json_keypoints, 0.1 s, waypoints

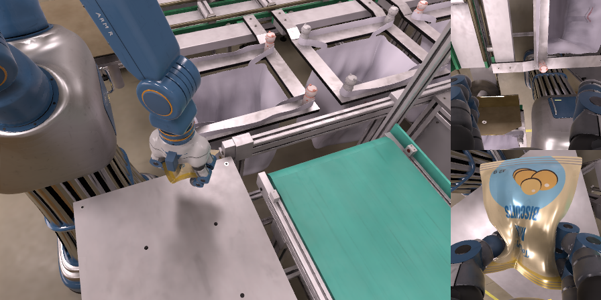R 309 -368 1006, 0 0 -100, 83 -56 0, 36, tips 0 -30 116, 15 31 118, -15 27 117. L 447 191 1145, 0 0 -100, 0 -100 0, 115, tips 0 72 116, 15 -71 117, -15 -71 117. Camera 265 -699 1524, 22 54 -81, 94 -35 2
{"right": {"points": [309.1, -368.3, 1125.8, 285.8, -352.9, 1005.8, 332.2, -383.8, 1005.7], "thumb": [0.0, -29.5, 115.7], "index": [15.5, 30.5, 117.9], "middle": [-15.2, 27.0, 116.7]}, "left": {"points": [447.5, 190.5, 1264.8, 447.4, 123.3, 1144.8, 447.5, 257.9, 1144.8], "thumb": [0.0, 72.0, 115.6], "index": [15.2, -70.7, 117.3], "middle": [-15.2, -70.7, 117.3]}}

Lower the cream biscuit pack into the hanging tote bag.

{"right": {"points": [348.1, -309.7, 1143.2, 328.7, -291.3, 1023.1, 368.2, -328.7, 1023.3], "thumb": [0.0, -28.3, 115.2], "index": [15.6, 27.5, 116.6], "middle": [-15.2, 27.2, 116.8]}, "left": {"points": [447.6, 190.7, 1264.7, 447.5, 123.4, 1144.7, 447.6, 258.0, 1144.7]}}
